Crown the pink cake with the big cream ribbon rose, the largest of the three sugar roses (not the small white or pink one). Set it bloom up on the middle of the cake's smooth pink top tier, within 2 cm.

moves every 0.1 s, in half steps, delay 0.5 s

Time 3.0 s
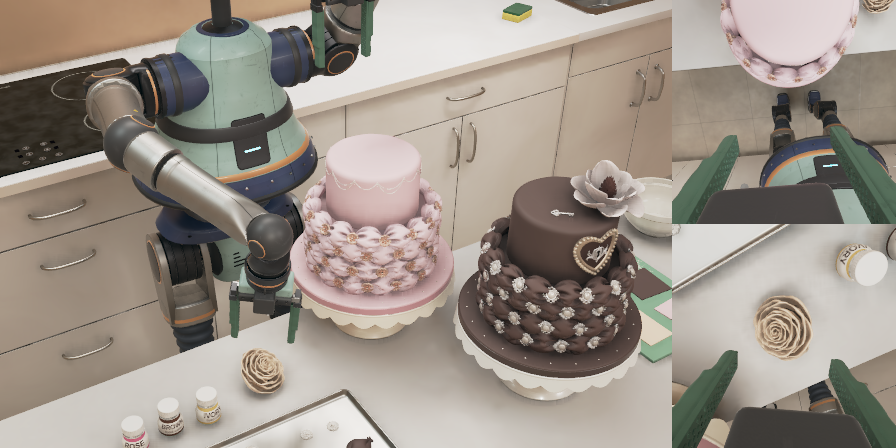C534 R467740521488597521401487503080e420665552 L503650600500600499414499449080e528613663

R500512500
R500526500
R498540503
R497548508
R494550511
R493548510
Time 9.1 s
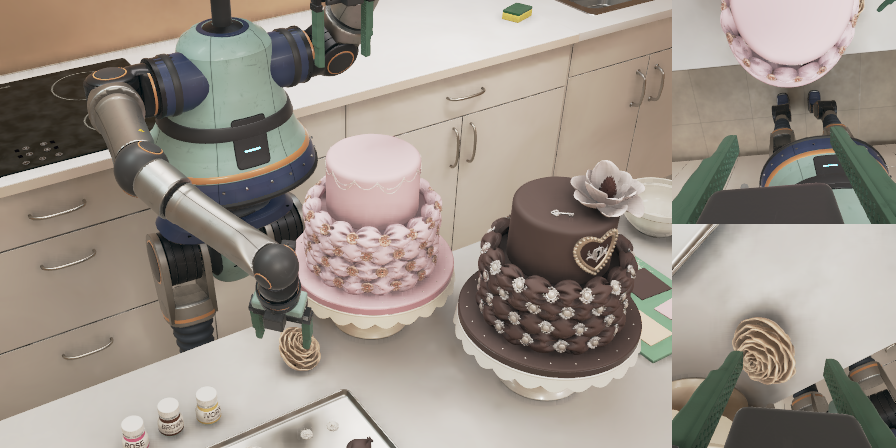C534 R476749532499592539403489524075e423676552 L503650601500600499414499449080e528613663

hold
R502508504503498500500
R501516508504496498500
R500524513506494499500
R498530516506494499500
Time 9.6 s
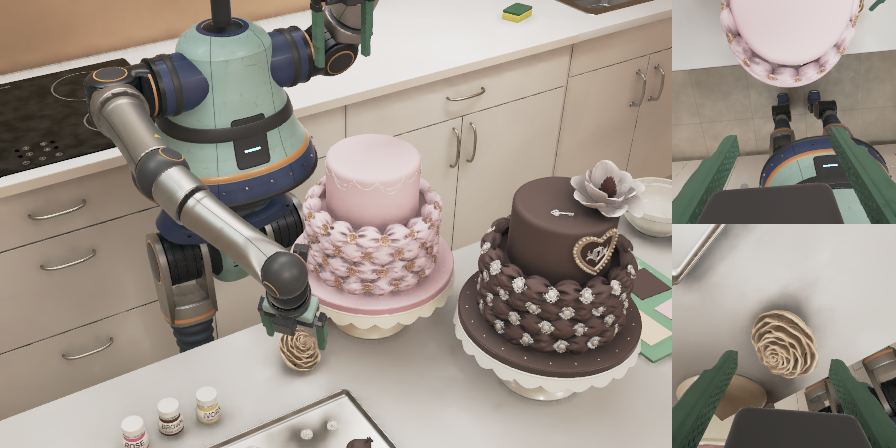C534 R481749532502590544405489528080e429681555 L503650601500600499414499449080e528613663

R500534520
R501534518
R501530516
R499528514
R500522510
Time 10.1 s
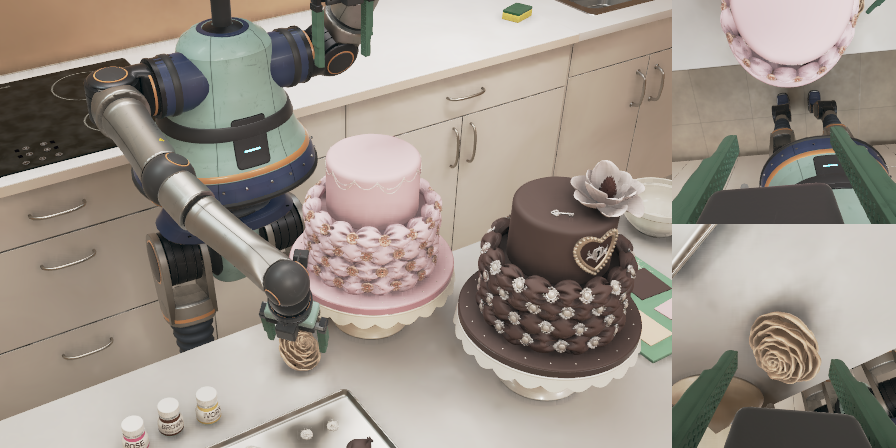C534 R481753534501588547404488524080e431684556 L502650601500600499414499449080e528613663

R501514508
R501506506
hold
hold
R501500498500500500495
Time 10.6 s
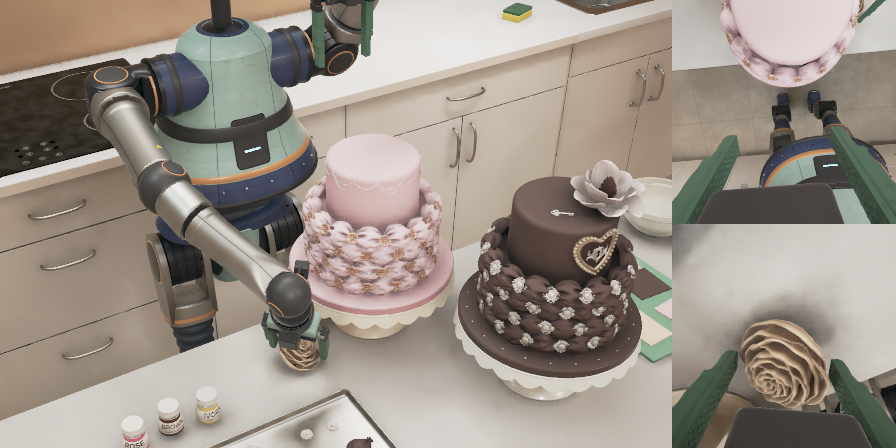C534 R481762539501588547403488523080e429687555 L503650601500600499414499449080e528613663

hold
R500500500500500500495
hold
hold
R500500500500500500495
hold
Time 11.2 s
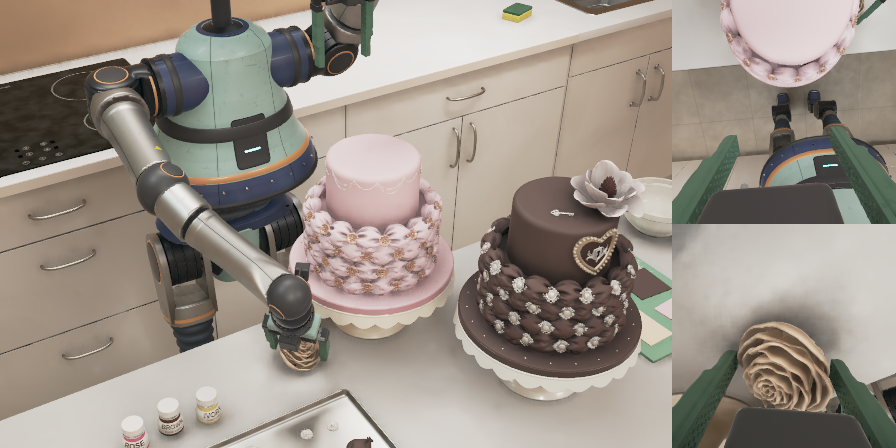C534 R481763539501588547403488523077e429688555 L503650601500600499414499449080e528613663

hold
R488494493
R475484486e478480486
R466466479e466466482
R460450477e461464478
R461430475500504500500e453452479
R467412480500508500500e453444482
R476398485502512501500e456440492
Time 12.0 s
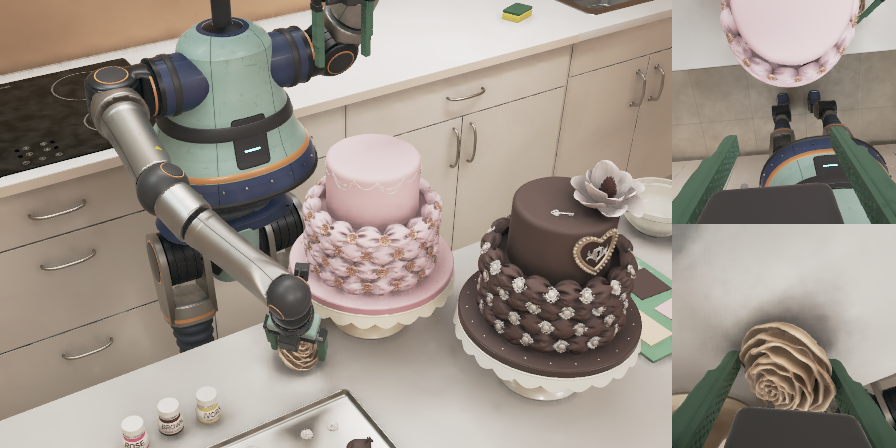C534 R480763539501588547403488523075e428687555 L503650601500600499414499449080e528613663

R486394492503516500500e464442495
R497392498503520500500
R504392501502522501500
R511392506500522500500
R517394510500522500500
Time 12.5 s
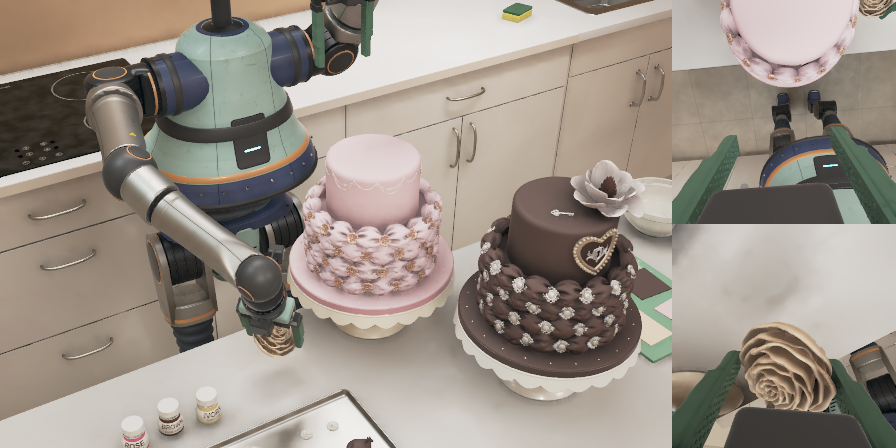C534 R471747533503588547404489526075e416675549 L503650600500600499414499449080e528613663

R522394514502522501500
R525398517502522501500e507450518
R531400521500522500500e510448520
R537402528500520500500e515454524
R543406533501522498500e520458523
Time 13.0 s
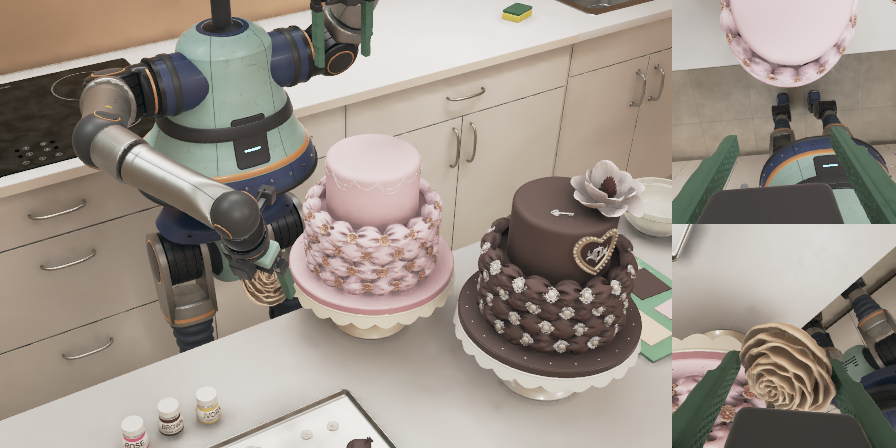C534 R470721532510588546410489542075e408660550 L502650600500600499414499449080e528613663

R548410539503522500500e527460528
R555418544502522501500
R561426549500522500500
R568440556500522500500
R571452562501522498500
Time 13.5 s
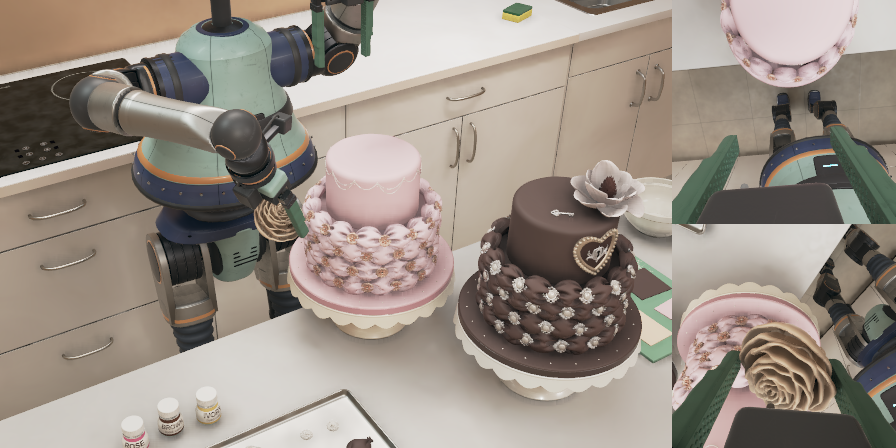C534 R478690537520588542422489561075e409647555 L502650601500600499414499449080e528613663

R575470567501520498500
R573488566500516500500
R565508560500512500500
R552520547501510498500e520494517
R536526532e511496508
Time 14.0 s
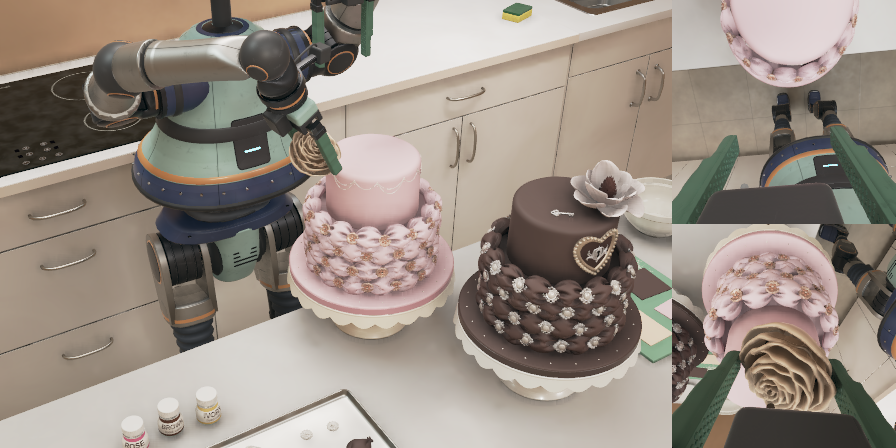C534 R494669550528588538436488576075e419637563 L503650601500600499414499449080e528613663

R520524520e506502502
R508516509
hold
hold
hold
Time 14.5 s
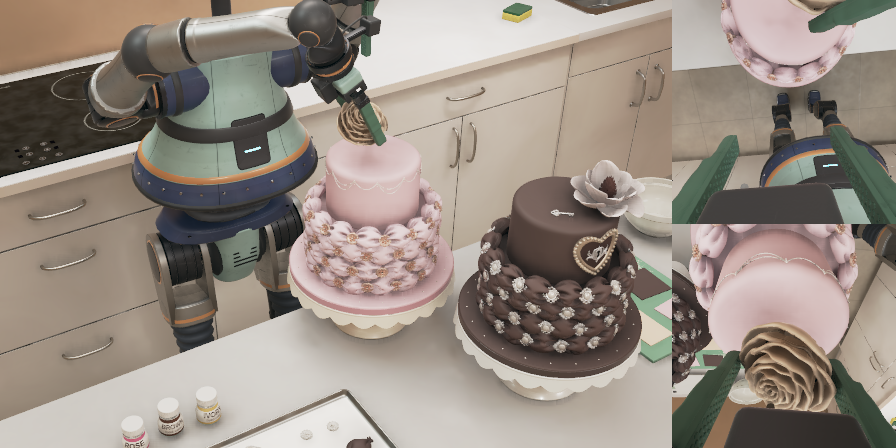C534 R512667566534588533448488584075e428634570 L503650601500600499414499449080e528613663

R504506501
R507514500
R506518499
R503518500
R500516500
R500514500
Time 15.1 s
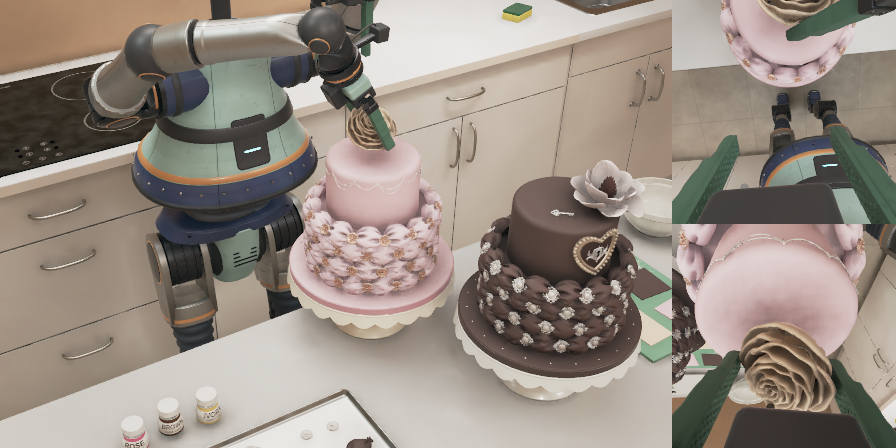C534 R515671568534588533448488585075e428634570 L503650601500600499414499449080e528613663

R500510500
R500506500
R500502500
hold
hold
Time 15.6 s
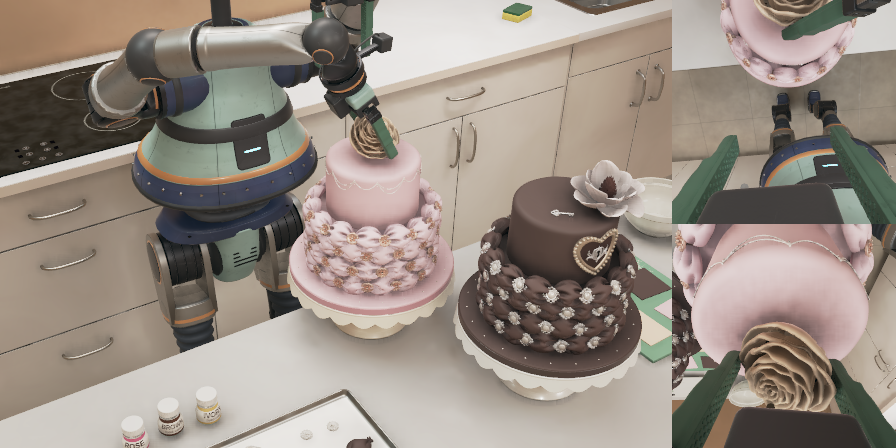C534 R516675568534588533448488585075e429636569 L503650601500600499414499449080e528613663

R500500500500500500510
hold
hold
hold
R497492498
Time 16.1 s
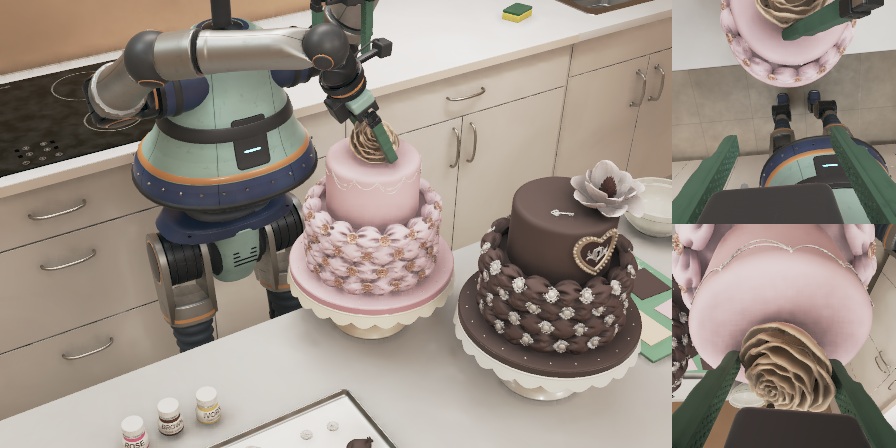C534 R516677568534588533448488585075e428636568 L503650601500600499414499449080e528613663

R492476491
R483456482
R475440476
R464426478
R451420485
R435428503
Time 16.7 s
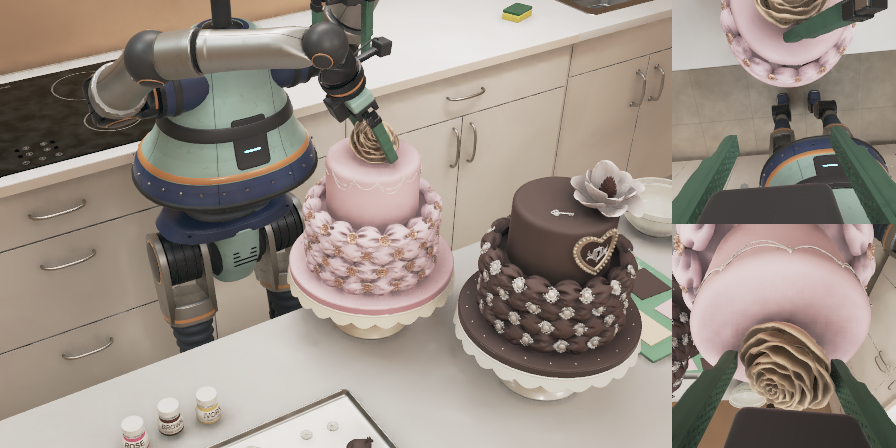C534 R516676568534588533448488585080e428636569 L503650601500600499414499449080e528613663

R421448528e420454500
R421464541
R433474539
R457486527
R482494511
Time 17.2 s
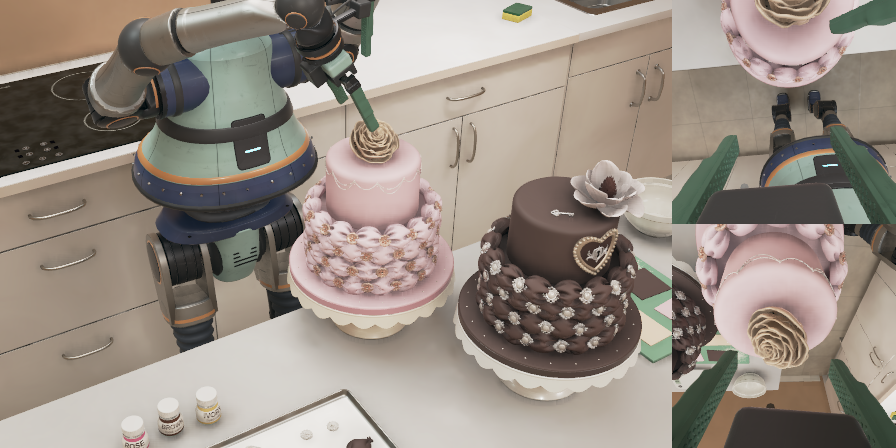C534 R508659563535588533448488585080e426632571 L503650601500600499414499449080e528613663

hold
hold
hold
hold
hold
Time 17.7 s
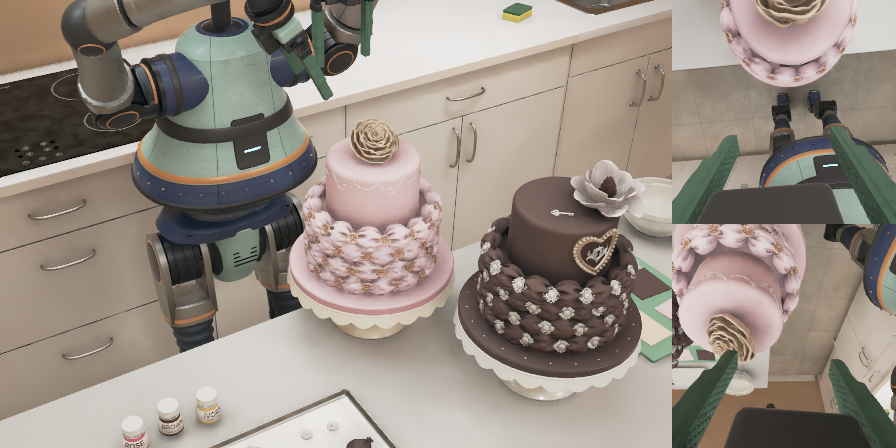C534 R489650572535588533448488585080e406624571 L502650601500600499414499449080e528613663

hold
R500500500
hold
hold
hold
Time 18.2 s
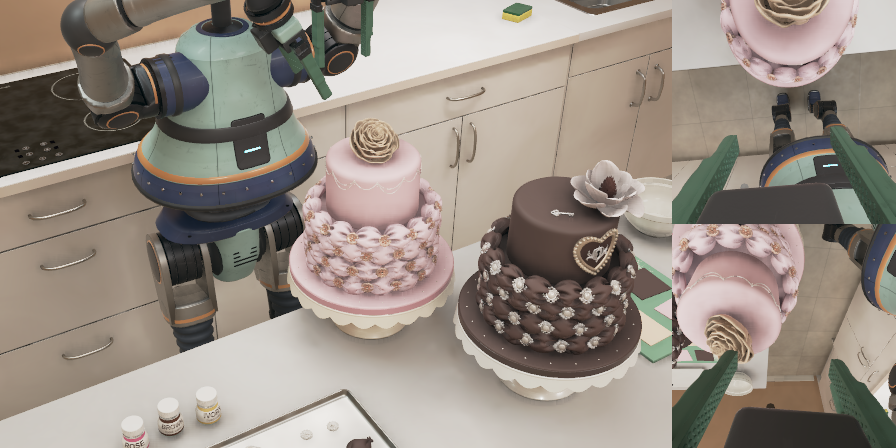C534 R489649572534588533448488585080e405624571 L502650601500600499414499449080e528613663

hold
hold
hold
hold
hold
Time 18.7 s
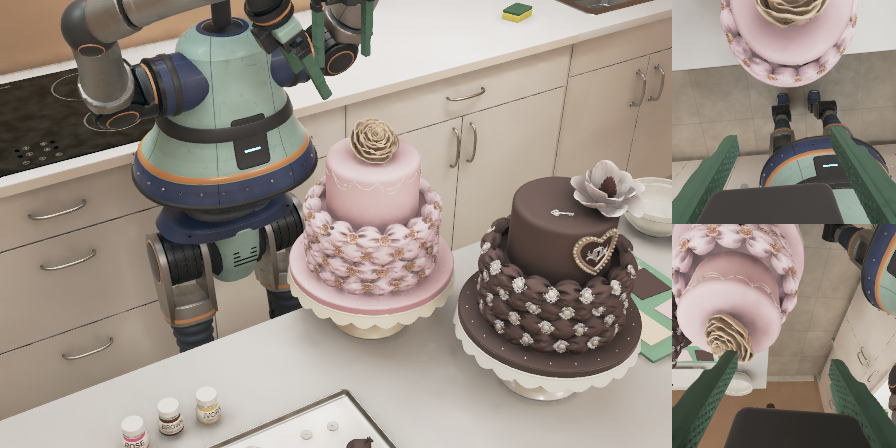C534 R489649572534588534448488585080e406624571 L503650601500600499414499449080e528613663

done
